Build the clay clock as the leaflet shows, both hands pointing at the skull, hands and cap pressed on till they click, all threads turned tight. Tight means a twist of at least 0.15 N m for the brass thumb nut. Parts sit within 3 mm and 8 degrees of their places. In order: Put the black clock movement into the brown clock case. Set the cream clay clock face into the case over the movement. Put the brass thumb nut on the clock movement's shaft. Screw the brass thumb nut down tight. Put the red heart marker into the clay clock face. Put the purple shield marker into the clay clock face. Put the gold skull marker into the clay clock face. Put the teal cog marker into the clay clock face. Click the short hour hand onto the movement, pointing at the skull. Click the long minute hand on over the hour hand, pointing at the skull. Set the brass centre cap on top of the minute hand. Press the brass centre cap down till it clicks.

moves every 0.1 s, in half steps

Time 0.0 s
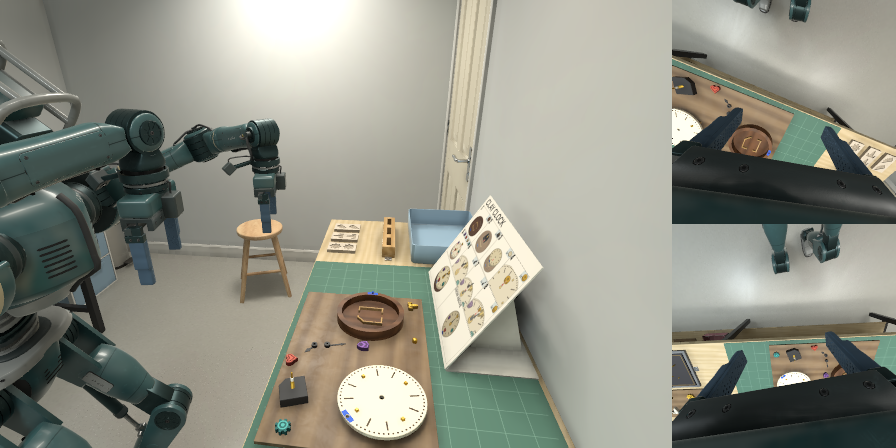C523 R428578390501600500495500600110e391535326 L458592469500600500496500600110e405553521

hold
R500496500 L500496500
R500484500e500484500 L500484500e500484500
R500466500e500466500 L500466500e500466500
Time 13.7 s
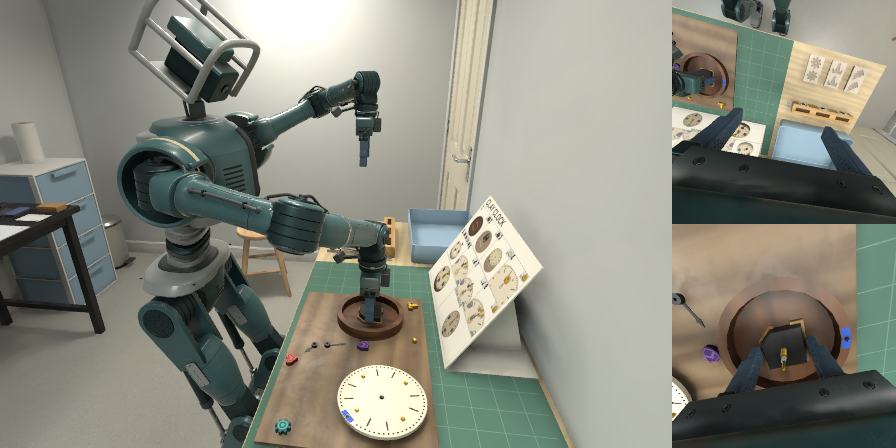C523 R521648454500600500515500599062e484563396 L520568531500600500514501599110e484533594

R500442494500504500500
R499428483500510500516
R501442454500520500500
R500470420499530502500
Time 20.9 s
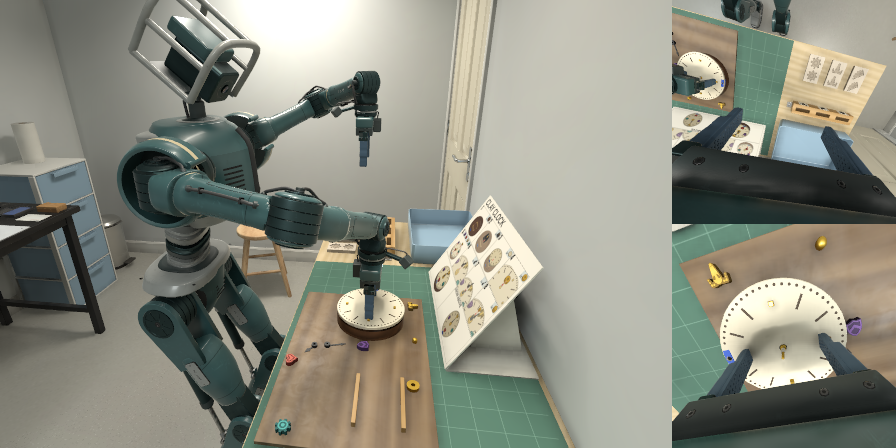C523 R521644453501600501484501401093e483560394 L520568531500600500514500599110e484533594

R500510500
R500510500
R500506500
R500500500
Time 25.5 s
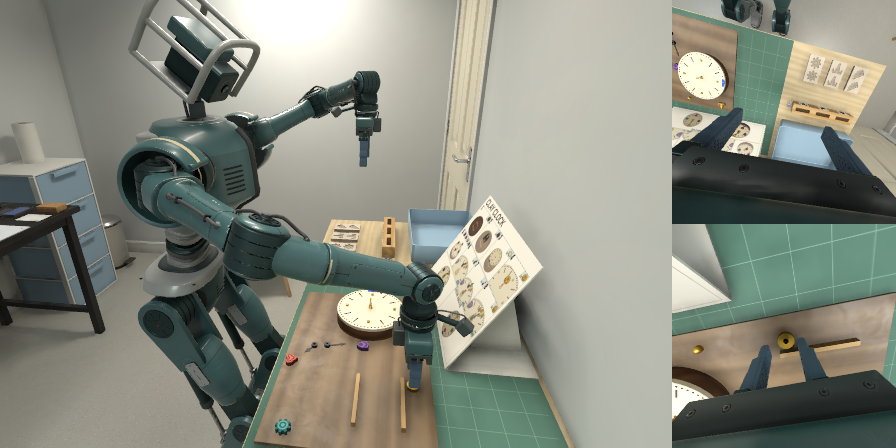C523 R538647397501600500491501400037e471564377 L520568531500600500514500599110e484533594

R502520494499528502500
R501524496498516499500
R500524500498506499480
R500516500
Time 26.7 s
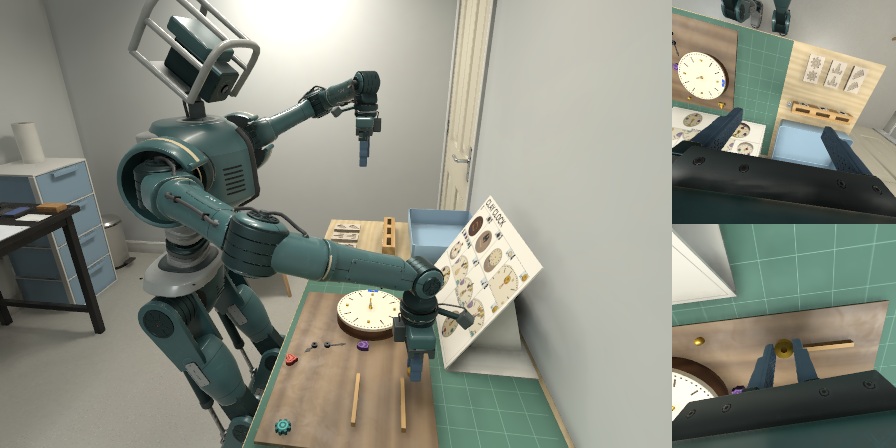C523 R538643397501600499507499400025e471561377 L520568531500600500514500599110e484533594

R490452530501408503500
R487458538499408502500
R487466544500408500500
R483474549500408500500
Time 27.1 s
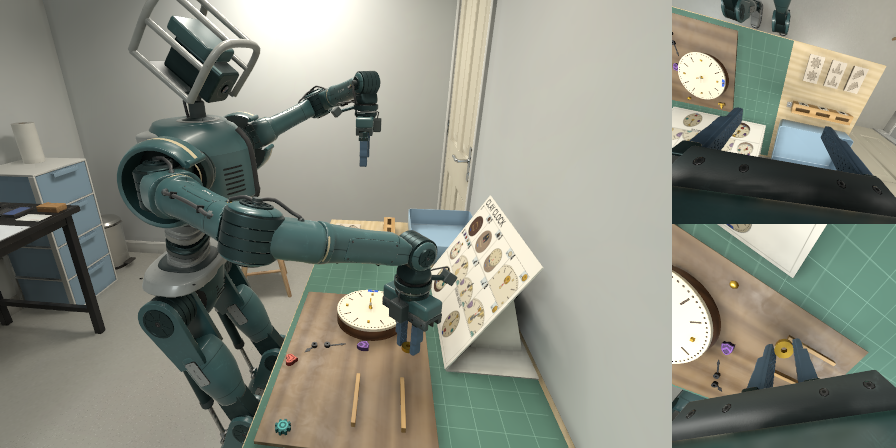C523 R536634405501600499568499426025e470557375 L520568531500600500514501599110e484533594

R484480552500408500500
R484484554500408500500e508488509
R483488556499408502500e511488512
R483494557499408502500e514492515
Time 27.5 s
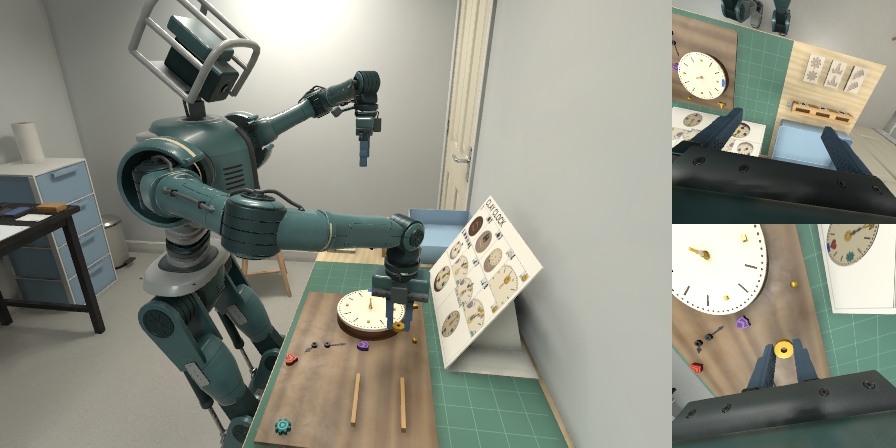C523 R532630417501600499599499485025e471555377 L520568531500600500514500599110e484533594

R483498557501408503500
R483498556502408501500
R483500556502408501500
R483500556500408500500
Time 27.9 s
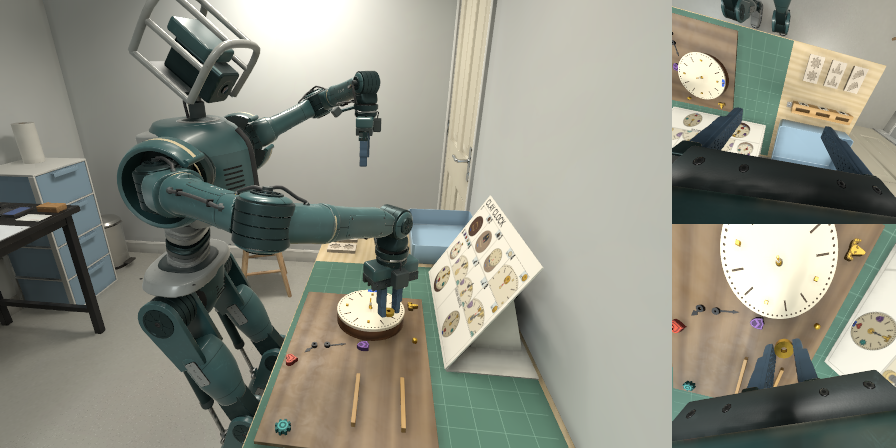C523 R528630429500600500586500551025e474555380 L520568531500600500514500599110e484533594

R483500556500408500500
R483500556500408500500e518496523
R483500556500408500500e519494525
R483500556500408500500e521496531
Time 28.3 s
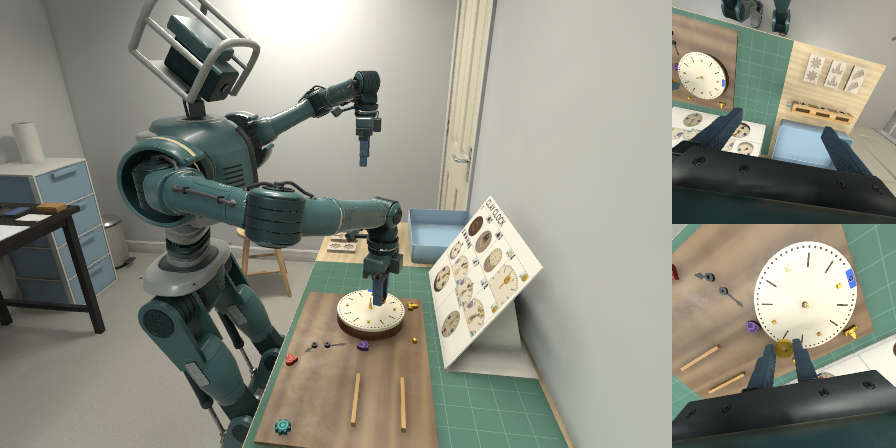C523 R525630441501600500535500594025e478554385 L520568530500600500514500599110e484533594

R483504556499408502500
R484506554500408500500
R485512550500414500500
R490522530500438500500
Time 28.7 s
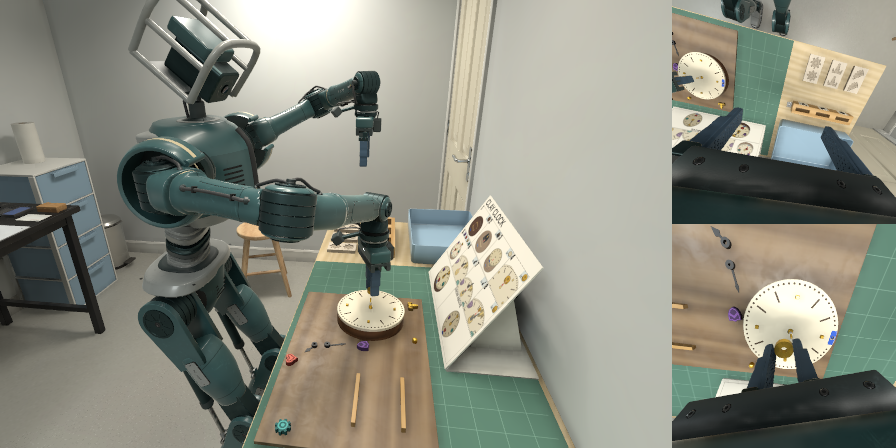C523 R521631452501600500470501595025e482555391 L520568531500600500514500599110e484533594

R496528511500466500500
R499520502502486501500
R500510500
R500502500500500500500
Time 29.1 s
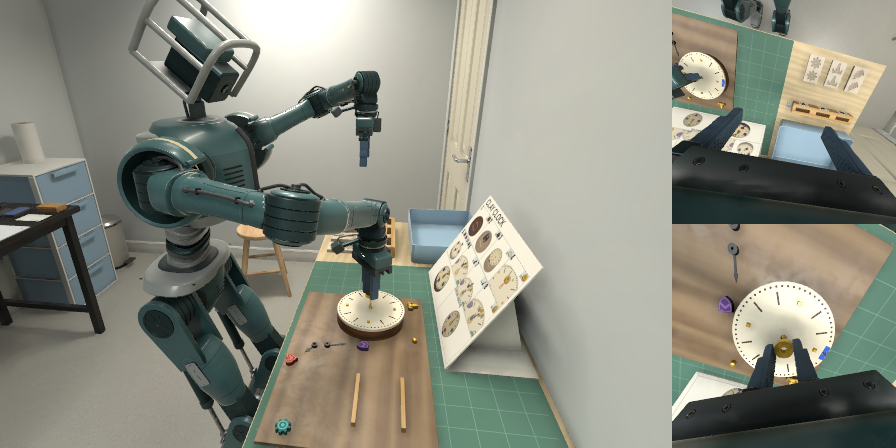C523 R521635454500600500455500589025e482558393 L520568530500600500514500599110e484533594

hold
hold
R502502501
R502504501
R502508501503500499500
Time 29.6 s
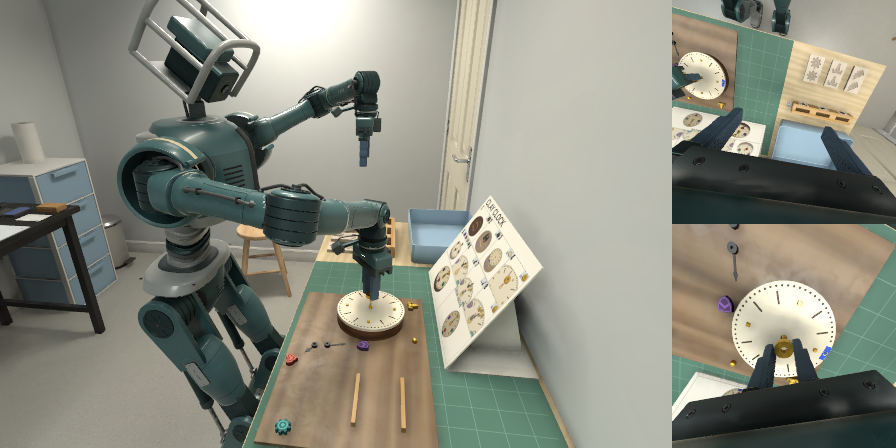C523 R521636454500600500455500589025e483558393 L520568531500600500514501599110e484533594

R501510498
R501510498
R500510500
R499512502
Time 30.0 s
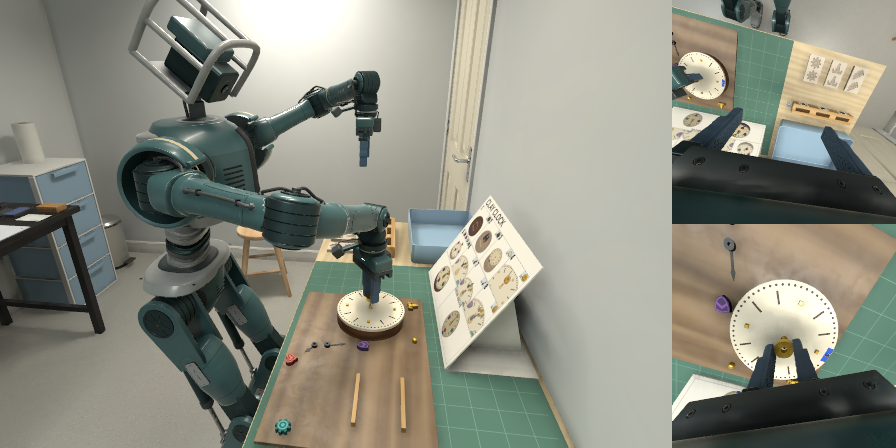C523 R521638454501600501455499589025e482559393 L520568531500600500514500599110e484533594

R500512500
R500512500
R500512500
R500512500
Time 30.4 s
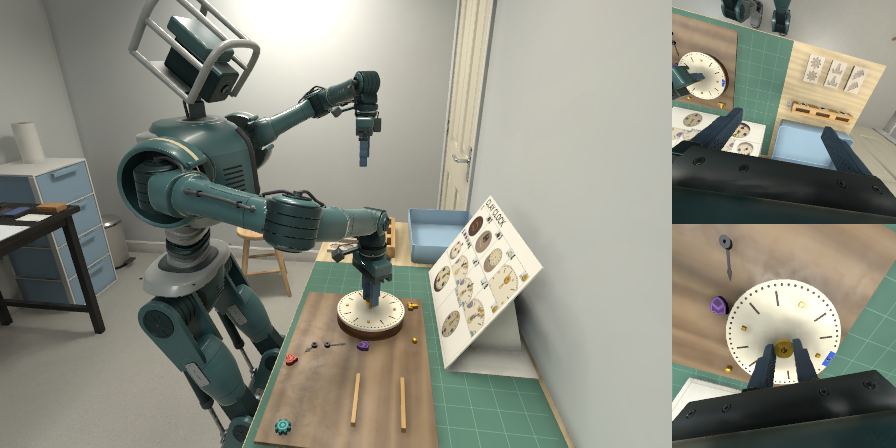C523 R521641454501600501455499589025e483561393 L520568531500600500514500599110e484533594

R500512500
R500512500
R500510500
R500510500
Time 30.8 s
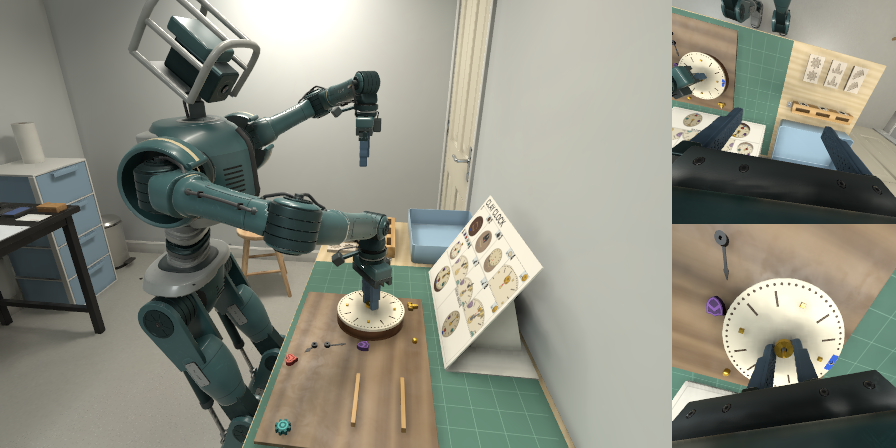C523 R521643454501600501455499589025e483562394 L520568531500600500514501599110e484533594

hold
R500500500
hold
hold
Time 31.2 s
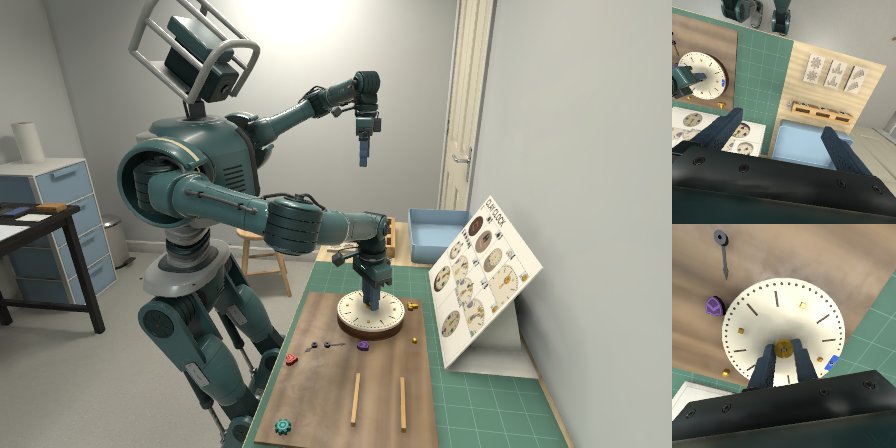C523 R521643454501600501455500589025e483562394 L520568531500600500514501599110e484533594

hold
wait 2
R500500500500548500500
R500500500500596500500
R500502500500616500500
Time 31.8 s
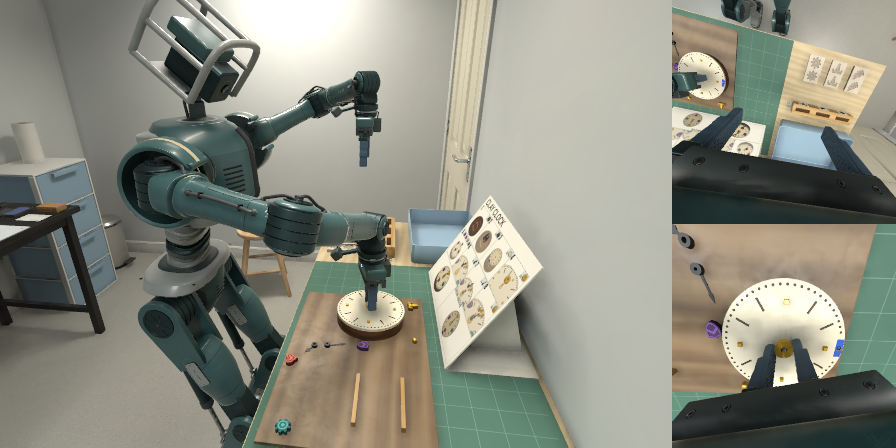C523 R521643454501600501498499600025e483563393 L520568531500600500514501599110e484533594

R500502500500618500500
R500502500502620501500
R500502500502620501500
R500502500500618500500
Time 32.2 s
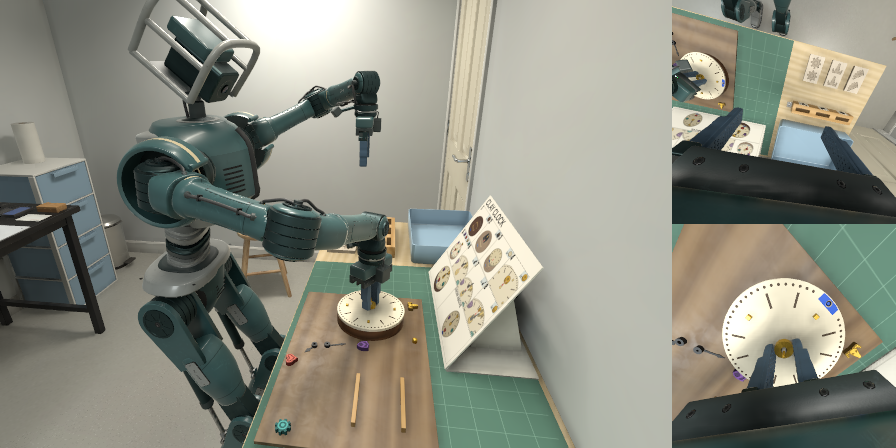C523 R521643454501600501575499566025e482564393 L520568531500600500514501599110e484533594

R500502500500612500500e500500500
R500500500502586501500
R500500500502558501500
R500502500500544500500
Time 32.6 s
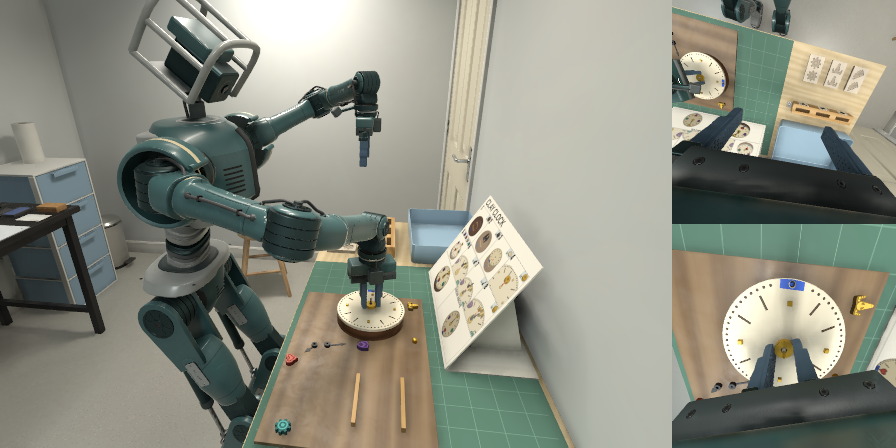C523 R521643454501600501599499515025e482565393 L520568531500600500514500599110e484533594

R500502500500540500500
R500502500500538500500
R500502500500544500500
R500502500500570500500
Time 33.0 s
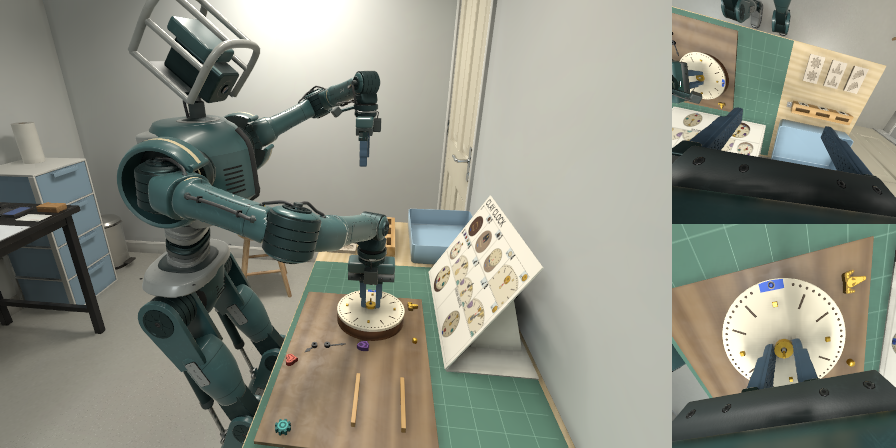C523 R521643454501600500598499482025e482565393 L520568531500600500514501599110e484533594

R500502500502600501500
R500502500502616501500
R500502500500618500500
R500502500500618500500
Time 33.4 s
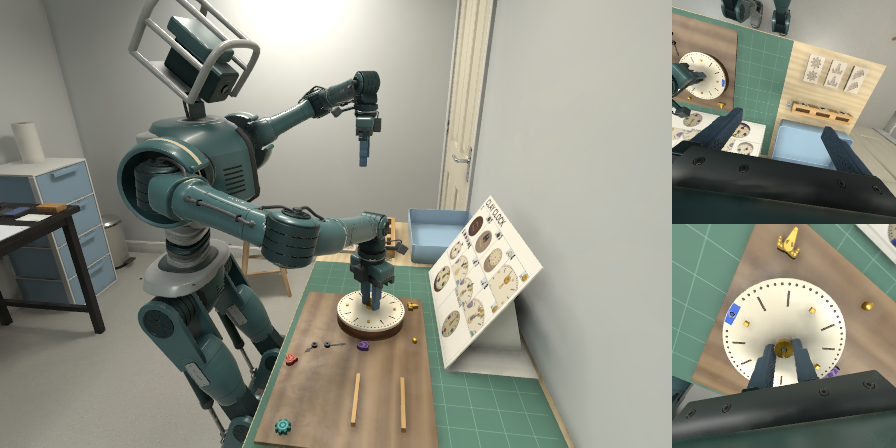C523 R521644454501600500554500416025e482567393 L520568531500600500514501599110e484533594

R500502500502618501500
R500502500502618501500e497504497
R500502500500620500500
R500502500500620500500
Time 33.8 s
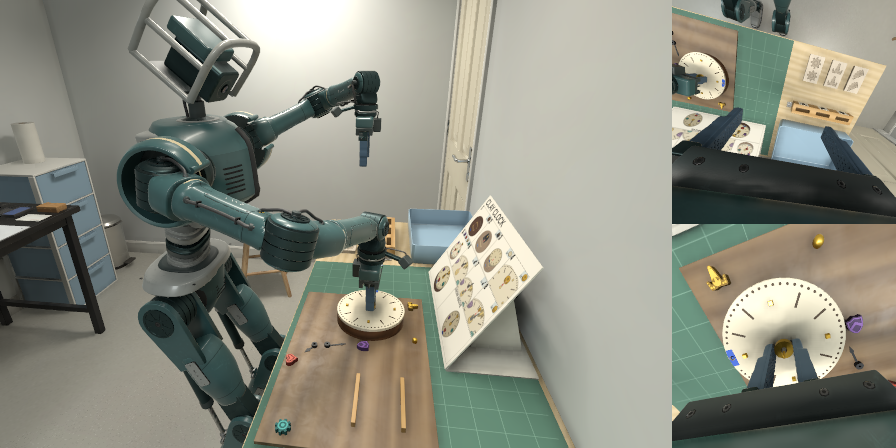C523 R521644454501600500481501402025e481569392 L520568531500600500514501599110e484533594

R500502500502618501500
R500502500502618501500
R499502502500614500500
R499502502500588500500
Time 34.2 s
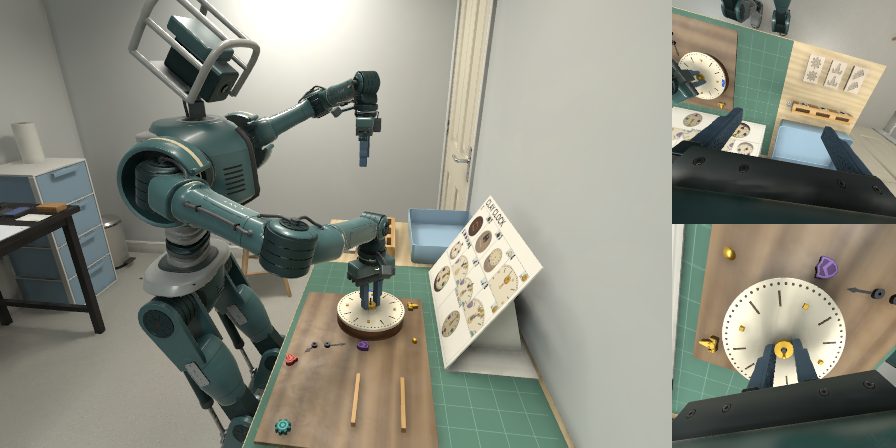C523 R521644454501600500409501458025e480572392 L520568531500600500514501599110e484533594

R499502502502558501500
R500500500502542501500
R500500500500538500500
R500502500500538500500
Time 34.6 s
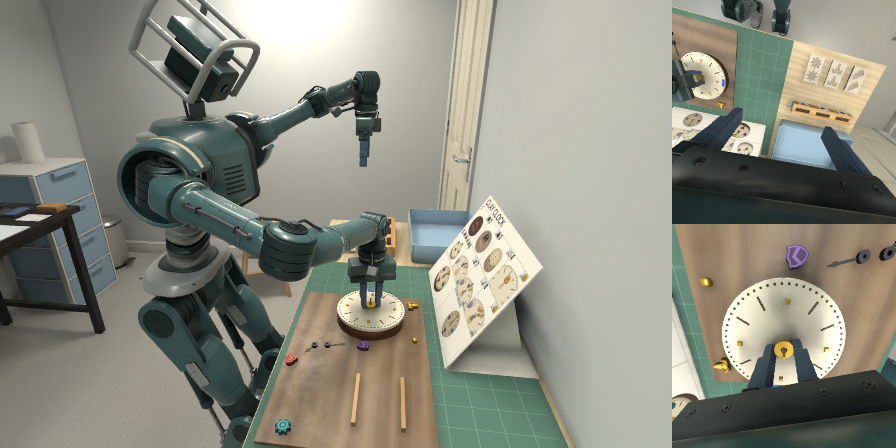C523 R521644454501600500401501488025e480573392 L520568531500600500514501599110e484533594

R500500500500536500500
R500500500500524500500
hold
hold
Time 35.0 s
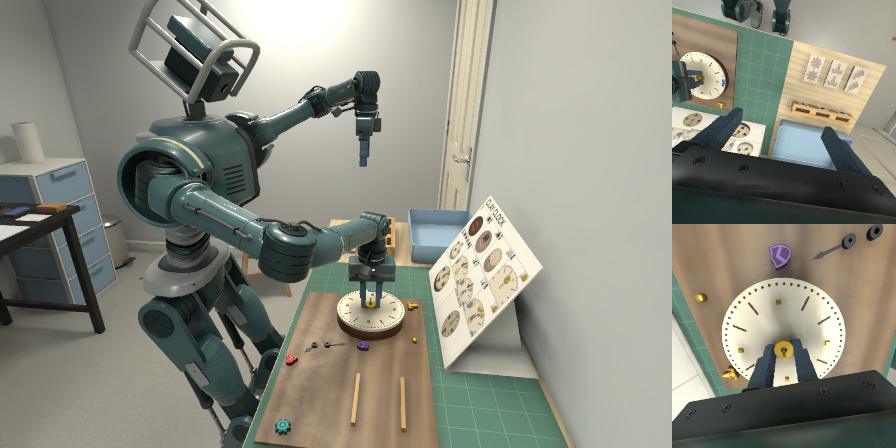C523 R521644454501600500400501503025e480573392 L520568531500600500514501599110e484533594

R501502503501500498510
R501502503501500498509
R500500500
hold
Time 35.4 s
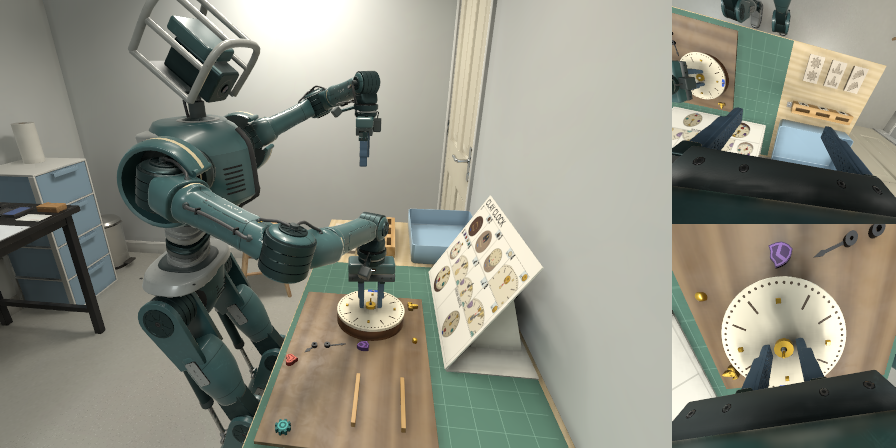C523 R521644454501600500400501503034e480574392 L520568531500600500514501599110e484533594

R501498498500492500500e504490501
R500498500499452502500
R498496499499408502500
R498498499499386502500
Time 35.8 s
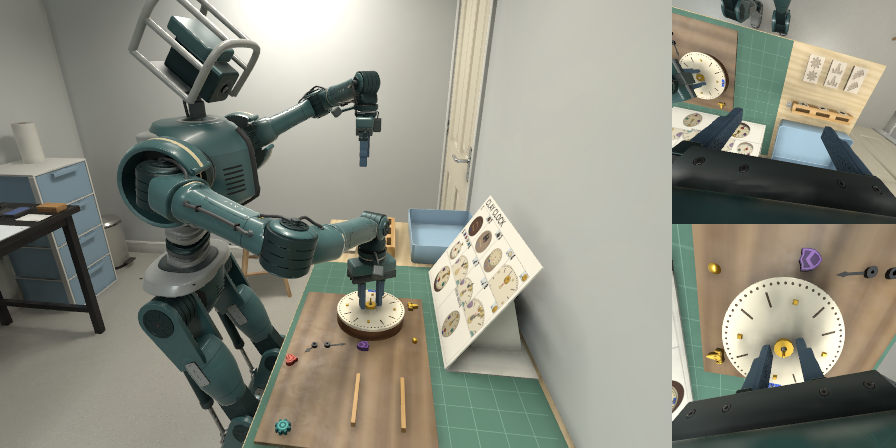C523 R521643454500600500409500459034e480572392 L520568531500600500514501599110e484533594

R500500500500380500500
R502500501500380500500
R500500500500380500500
R500500500500380500500e504484501
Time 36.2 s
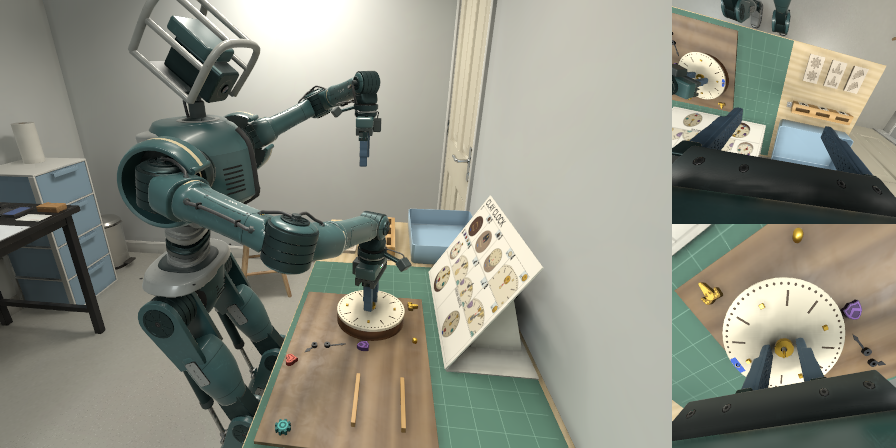C523 R521643454500600500473500404034e481570392 L520568531500600500514501599110e484533594

R500500500500380500500
R500500500500382500500
R500500500500382500500
R500500500500380500500
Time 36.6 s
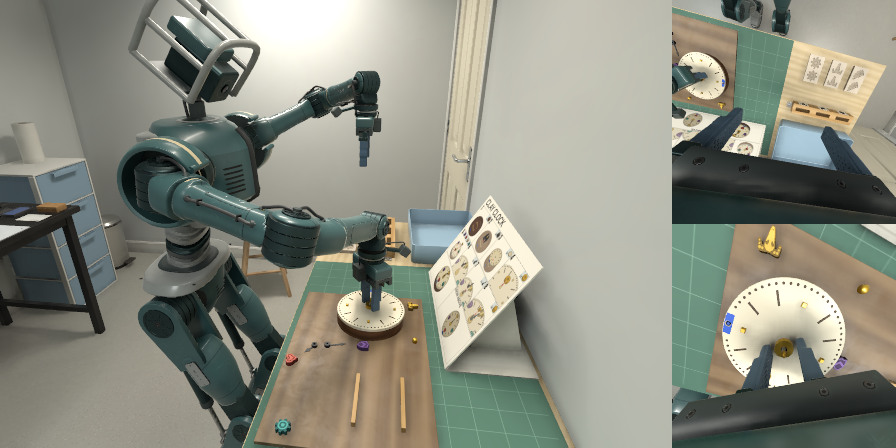C523 R521643454501600500547500411034e482567393 L520568531500600500514500599110e484533594

R500500500500380500500
R500500500500380500500
R500500500500382500500e502488501
R500500500499382502500
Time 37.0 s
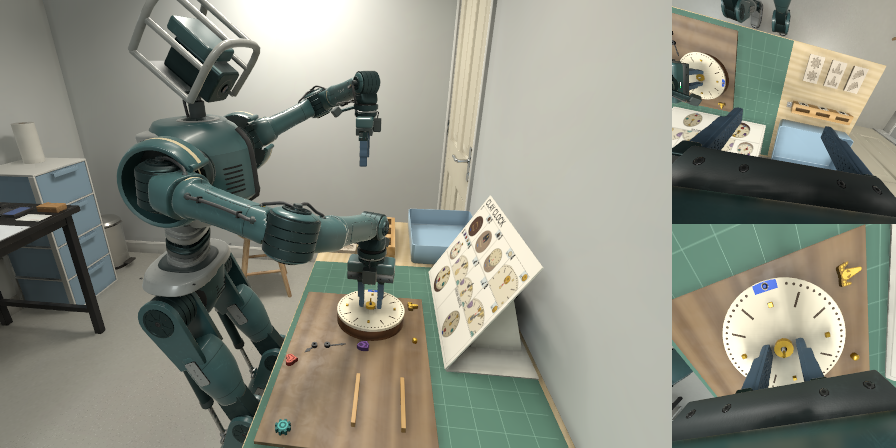C523 R521643454501600500599499489034e482566393 L520568531500600500514501599110e484533594

R500500500499380502500
R500502500500380500500
R500500500500382500500
R500500500500382500500
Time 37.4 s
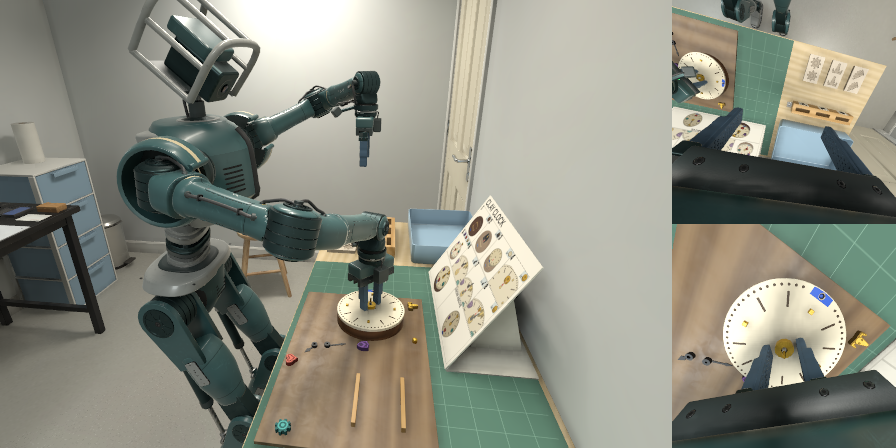C523 R521643454501600500572500569034e482565393 L520568531500600500514500599110e484533594

R502500501500380500500
R502500501499380502500e503488503
R500500500499380502500
R500500500500382500500
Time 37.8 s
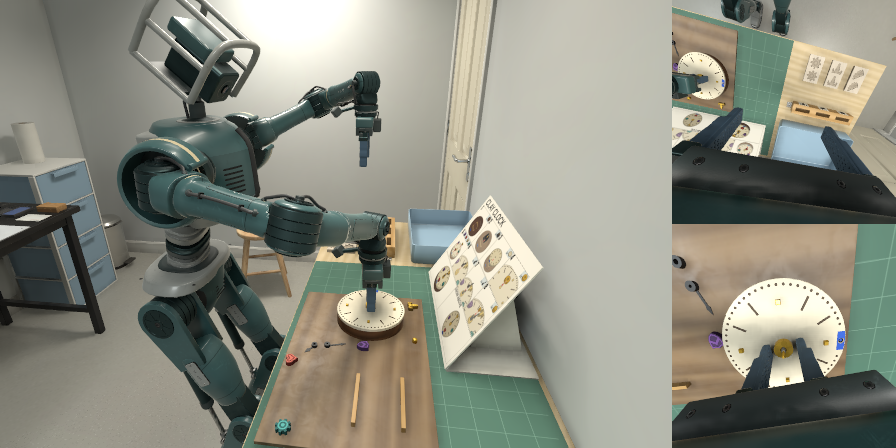C523 R521644454500600500493500600034e483563394 L520568531500600500514501599110e484533594

R500500500500390500482
R501500498500428500500
hold
R500500500500496500500
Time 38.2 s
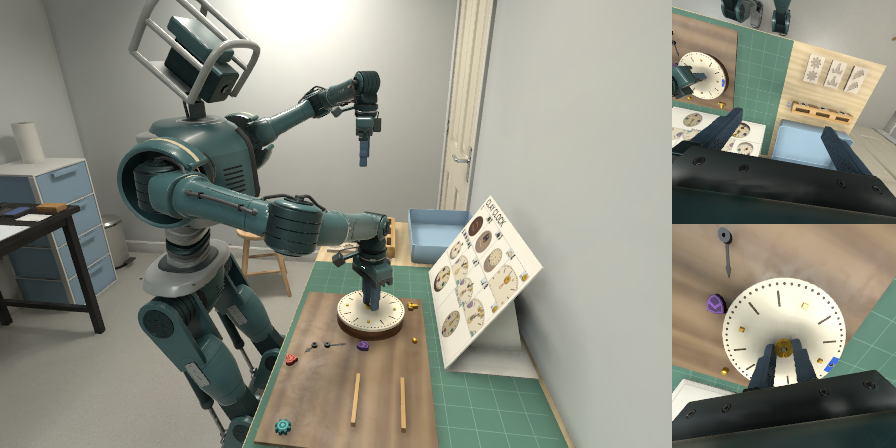C523 R521644454501600500452500588023e483563394 L520568531500600500514501599110e484533594

R500500500500508500500
R500500500500548500500
R500500500500594500490
R500500500500616500500e500500500
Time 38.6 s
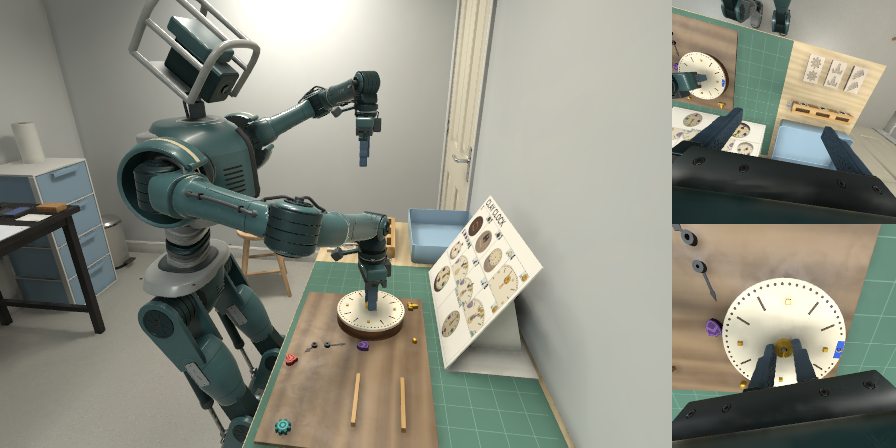C523 R521644454500600500495500600023e483563394 L520568531500600500514500599110e484533594

R500500500500618500500
R500500500500618500500
R500500500500620500500
R500500500501620498500
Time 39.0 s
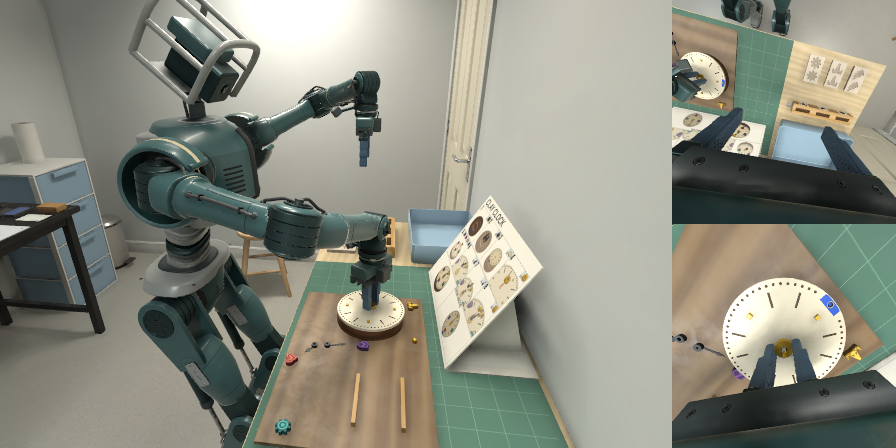C523 R521644454500600500573500568023e483564394 L520568531500600500514500599110e484533594

R500500500501620498500
R500500500500620500500
R500500500500620500500
R500500500500618500500
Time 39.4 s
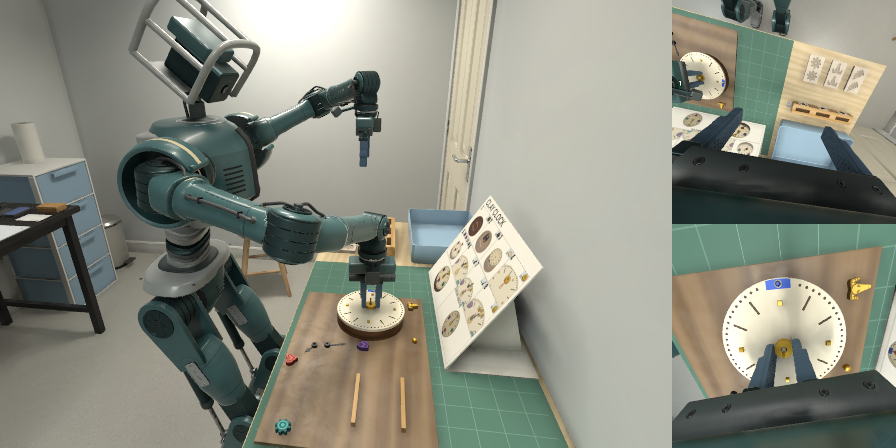C523 R521644454500600500599500487023e482566393 L520568531500600500514501599110e484533594

R500500500501618498500e500502500
R500500500500620500500
R500500500500614500500
R500500500500588500500
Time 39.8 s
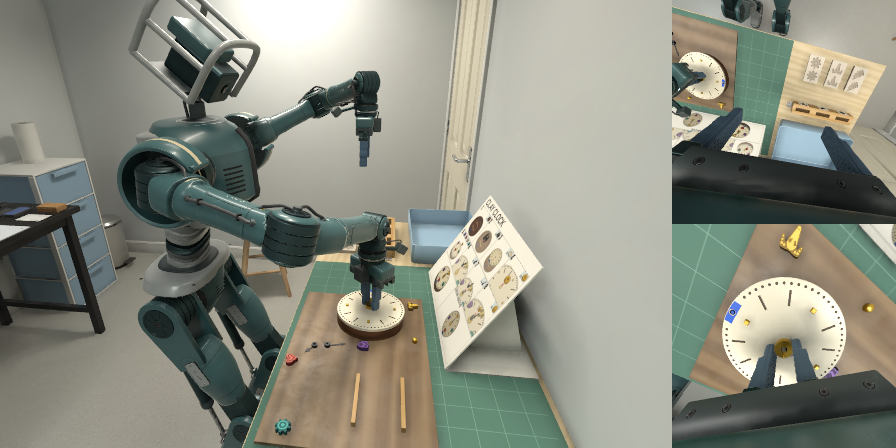C523 R521644454500600500558500418023e482567393 L520568531500600500514501599110e484533594

R500500500498558499500
R500500500498542499500
R500500500500540500500
R500500500500540500500
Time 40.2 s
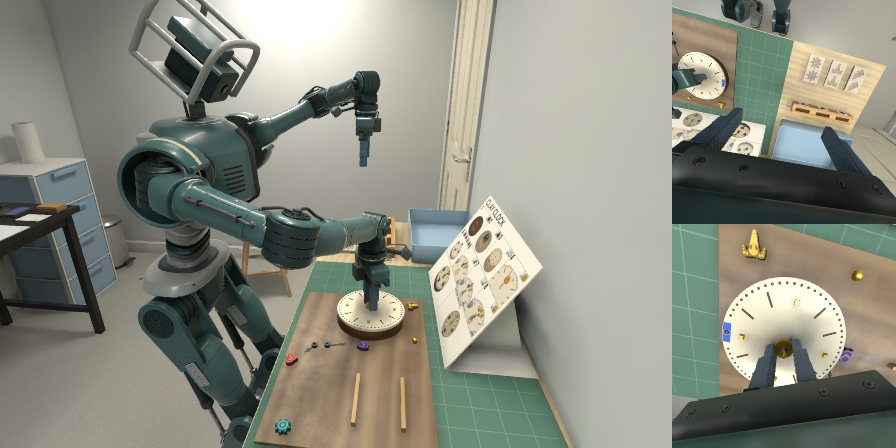C523 R521644454500600500528500404023e482568393 L520568531500600500514501599110e484533594

R500500500500544500500
R500500500500570500500
R500500500500600500500
R500500500500616500500
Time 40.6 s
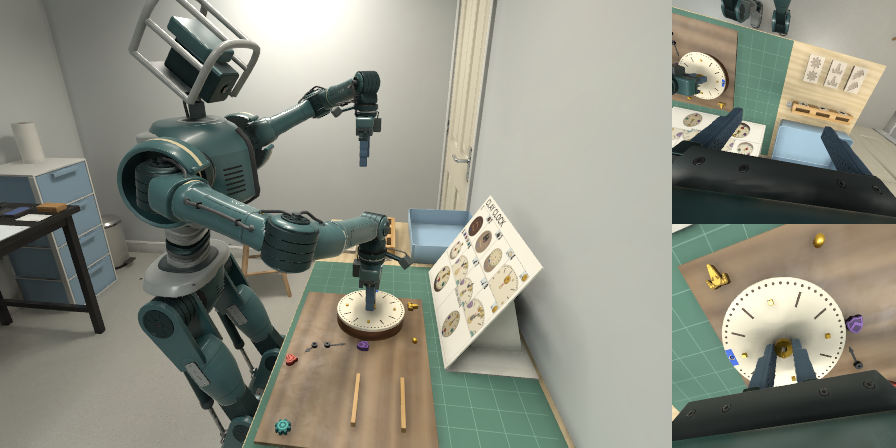C523 R521644454500600500471500404023e481569392 L520568531500600500514501599110e484533594

R500500500498620499500
R500500500498620499500e498504499
R500500500500620500500
R500500500500620500500
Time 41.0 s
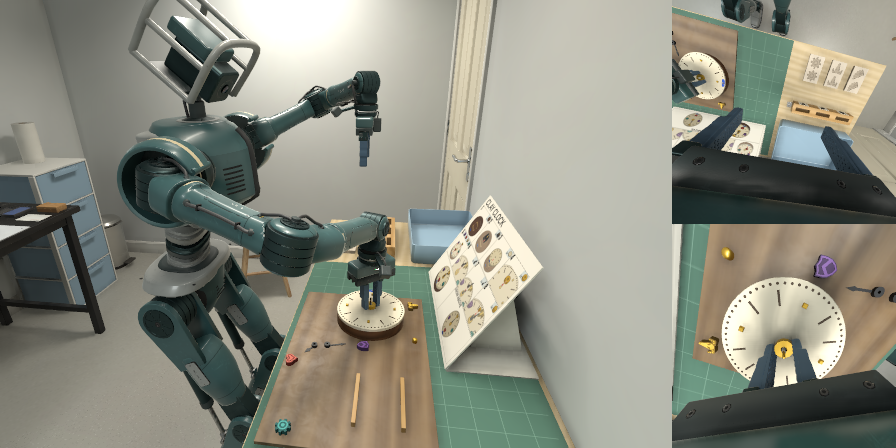C523 R521644454500600500408500461023e481571392 L520568531500600500514501599110e484533594

R500500500500612500500
R500500500500570500500
R500500500500526500500
hold
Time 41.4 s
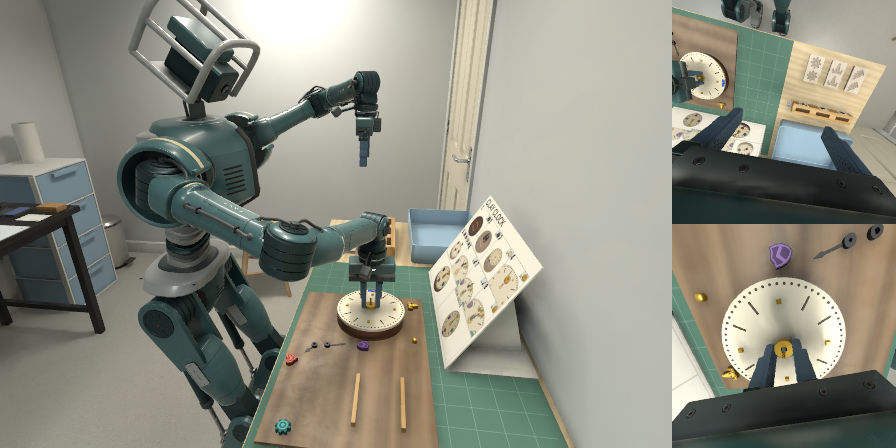C523 R521644454500600500400500503023e480573392 L520568531500600500514500599110e484533594

hold
R500500500500500500511
hold
hold
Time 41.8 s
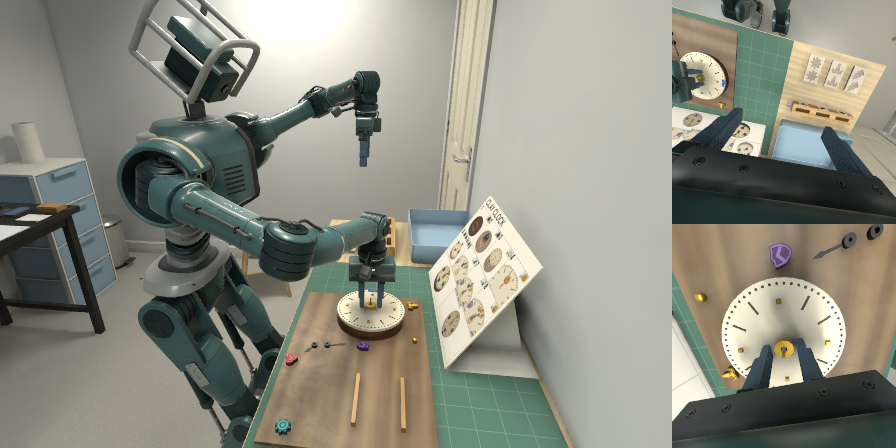C523 R521644454500600500400500503034e480573392 L520568531500600500514501599110e484533594

hold
R498500499500492500500
R500498500500454500500
R500498500500412500500
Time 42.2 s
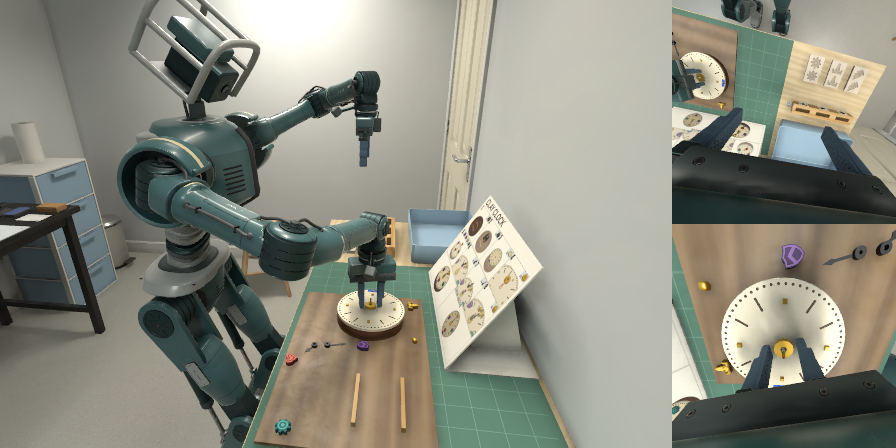C523 R521643454501600500402501480034e480573392 L520568531500600500514500599110e484533594

R500498500500392500500
R500500500500388500500e507484504
R500500500500388500500
R500500500500388500500
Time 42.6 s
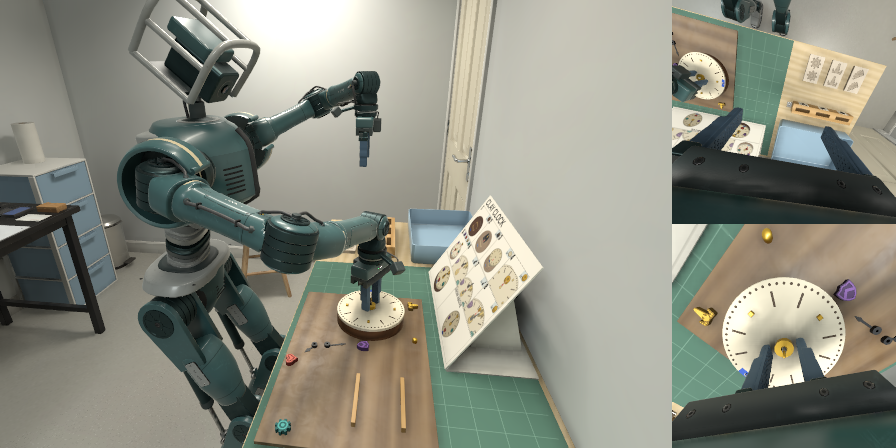C523 R521643454501600500447500415034e481570392 L520568531500600500514501599110e484533594

R500500500500386500500
R500500500500386500500
R500500500500388500500
R500500500499388502500
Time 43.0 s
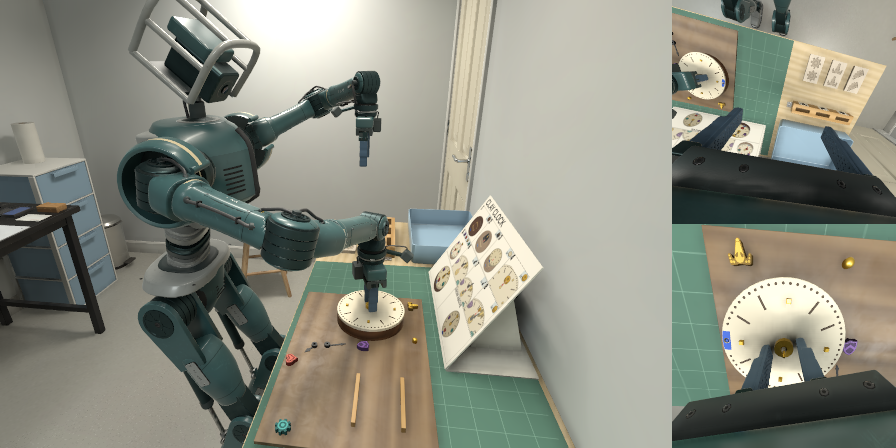C523 R521643454501600500526500404034e481568392 L520568531500600500514501599110e484533594

R500500500499386502500e506486506
R500500500500386500500
R500500500500388500500
R500500500500388500500
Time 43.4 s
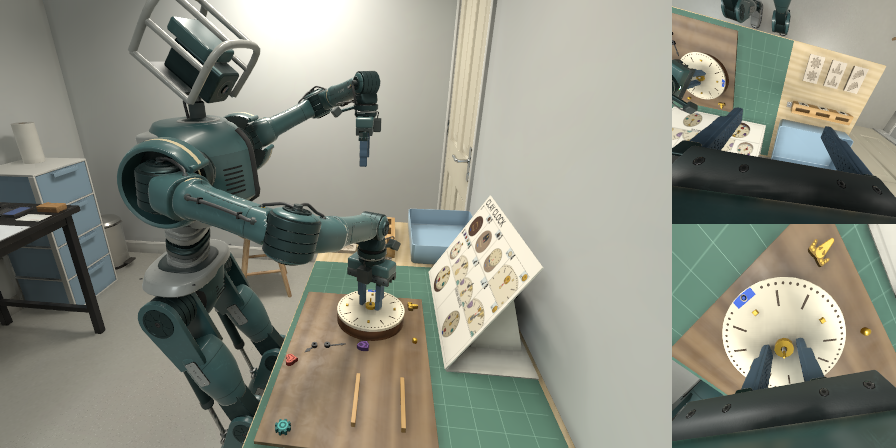C523 R521644454501600500589499454034e482566393 L520568531500600500514500599110e484533594

R500500500500388500500
R500500500499388502500
R500500500499386502500
R500500500499386502500
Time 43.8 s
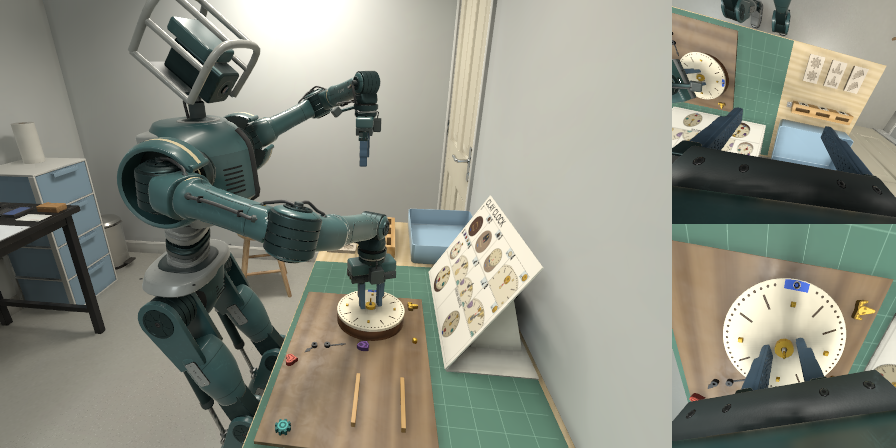C523 R521644454500600500594500535034e482565393 L520568531500600500514501599110e484533594

R501500498500388500500e502488501
R501500498502388501500
R500500500502386501500
R500502500499386502500
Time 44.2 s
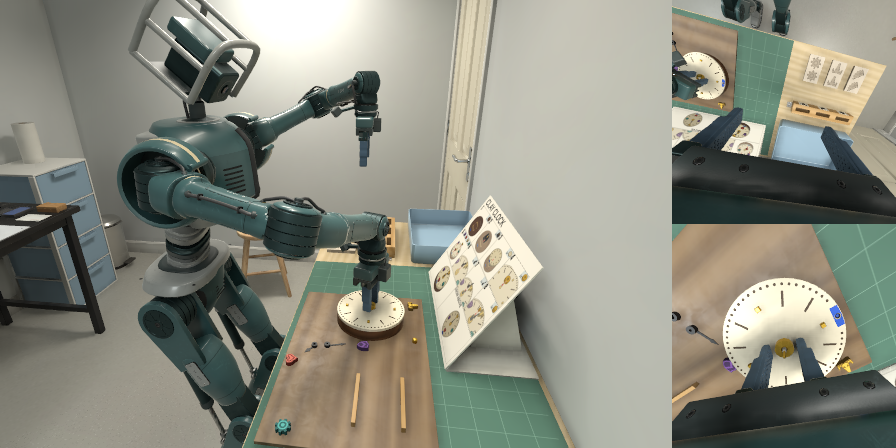C523 R521644454501600500538500593034e482564393 L520568531500600500514500599110e484533594

R500500500499388502500
R500500500500388500500
R500500500500388500500e503488503
R500500500500394500482
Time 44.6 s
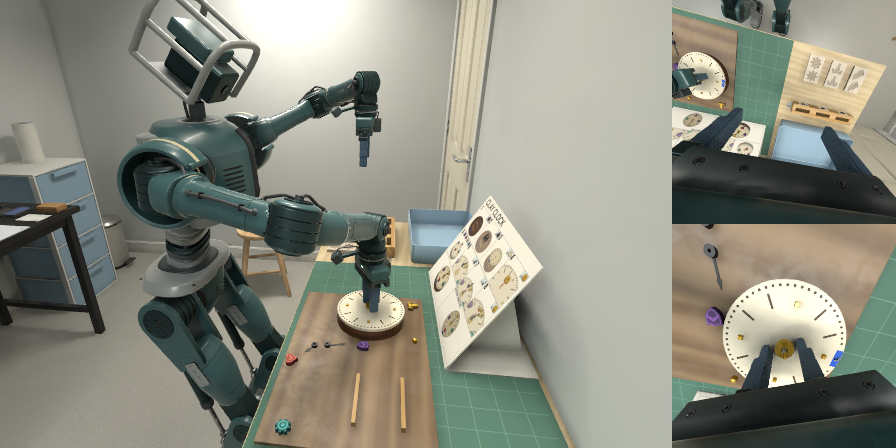C523 R521644454501600500459500591034e483563394 L520568531500600500514500599110e484533594

R502500501500432500500
hold
R500500500500496500500
R500500500500508500500
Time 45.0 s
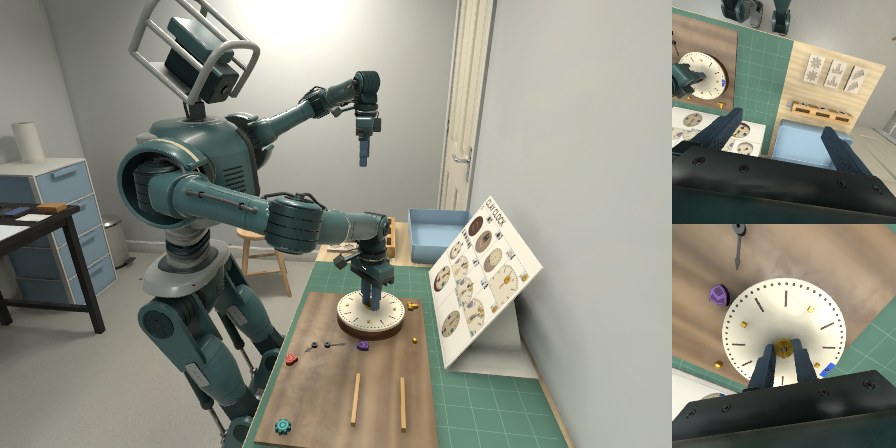C523 R521644454501600500441500581024e483562394 L520568531500600500514501599110e484533594

R500500500500548500500
R500500500500594500490
R500500500500616500500
R500500500500618500500
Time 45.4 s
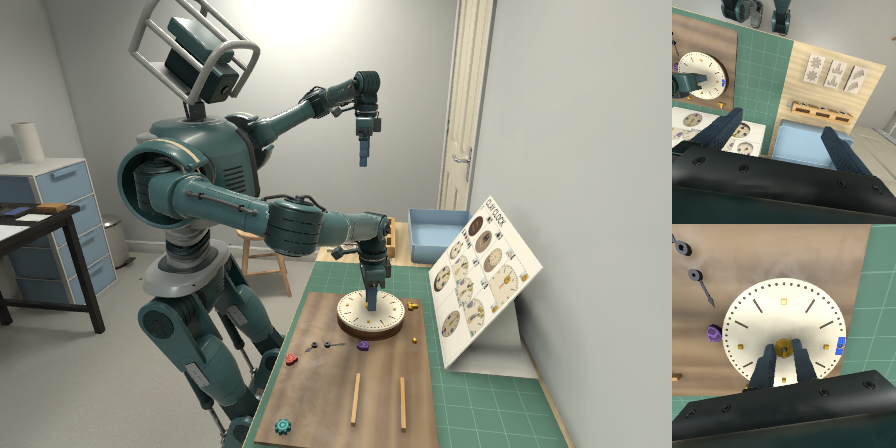C523 R521644454500600500493500600024e483563394 L520568531500600500514501599110e484533594

R500500500500618500500
R500500500500620500500
R500500500499620497500
R500500500499620497500
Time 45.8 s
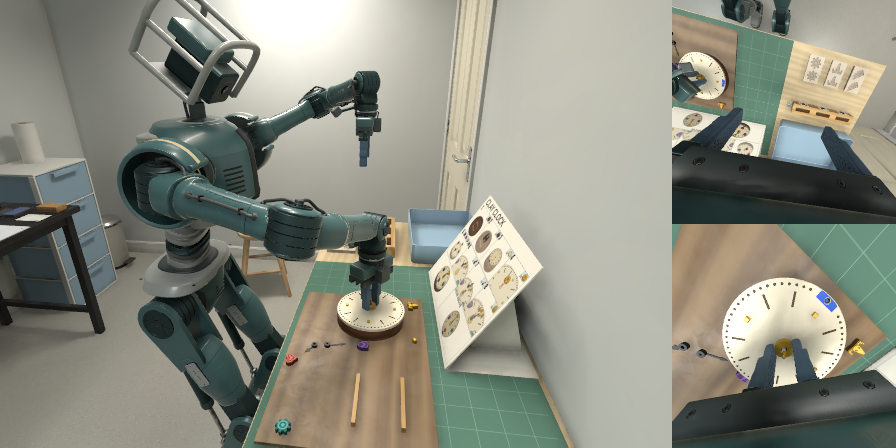C523 R521644454501600499579500562024e483564394 L520568531500600500514500599110e484533593

R500500500500620500500
R500500500500620500500e497502497
R500500500501618498500
R500500500501618498500
